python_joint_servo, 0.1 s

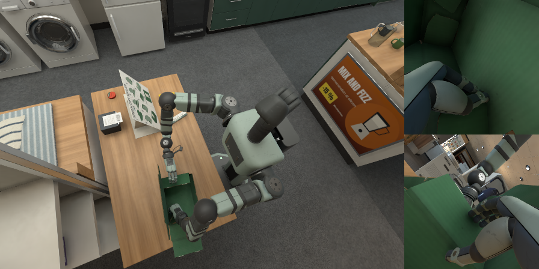R joints 101 23 10 102 -59 -10 -101, 430 -32 105, 16 58 -80, 5 80 59, 61, tips 13 2 105, 18 76 105, 4 76 105, -11 76 102. L joints 106 -4 -17 97 -52 11 -95, 488 142 18, 35 6 -93, -4 100 5, 0, tips 22 -33 104, 18 -41 105, 4 -35 101, -10 -38 100. Torso joints 771. Base. Camera 452 197 1197, -23 -35 -91, -93 36 9
right.servo_j([1.762, 0.397, 0.181, 1.788, -1.023, -0.166, -1.767])
right.gripper.move(0.061)
right.move_thumb(0.013, 0.002, 0.105)
right.move_index(0.018, 0.076, 0.105)
right.move_middle(0.004, 0.076, 0.105)
right.move_ring(-0.011, 0.076, 0.102)
left.servo_j([1.844, -0.063, -0.303, 1.697, -0.901, 0.197, -1.655])
left.gripper.move(0.000)
left.move_thumb(0.022, -0.033, 0.104)
left.move_index(0.018, -0.041, 0.105)
left.move_middle(0.004, -0.035, 0.101)
left.move_ring(-0.010, -0.038, 0.100)
torso.move(0.771)
base.move(0.000, 0.000, 0.000)

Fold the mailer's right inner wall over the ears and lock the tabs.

right.servo_j([1.745, 0.368, 0.193, 1.782, -0.997, -0.126, -1.761])
left.servo_j([1.836, -0.061, -0.302, 1.688, -0.900, 0.194, -1.654])
left.move_thumb(0.016, -0.064, 0.087)
left.move_index(0.015, -0.019, 0.092)
